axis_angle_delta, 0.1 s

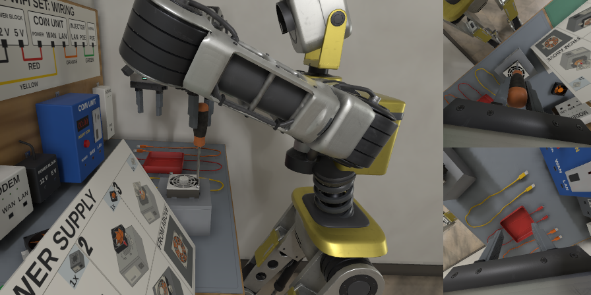R 475 -296 234, 0 0 -100, 94 -34 0, 59. L 291 2 284, 2 -1 -100, 75 66 1, 29. Base. Camera 263 622 447, -4 -94 -34, -100 2 6

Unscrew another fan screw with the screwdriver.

right rotation: 0.40 -0.27 -0.88 0.1
left position: 0.0 0.0 -0.1; gripper: 0.0
